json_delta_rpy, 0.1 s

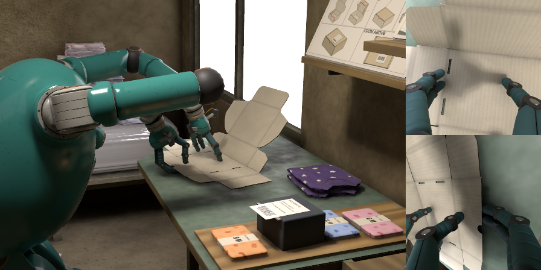R 423 42 26, 46 6 -89, -88 -10 -46, 33, tips 0 -26 145, 12 24 146, -12 24 146. L 567 138 22, 37 12 -92, 19 -98 -5, 104, tips 0 61 146, 12 -59 147, -12 -60 146. Base. Camera -74 -1456 571, 35 90 -27, 93 -36 0

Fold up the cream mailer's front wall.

{"right": {"position": {"x": 3.9, "y": -0.4, "z": 1.3}, "rotation": {"roll": 0.1, "pitch": -2.3, "yaw": -0.1}, "grip": 0.27}, "left": {"grip": 0.79}}
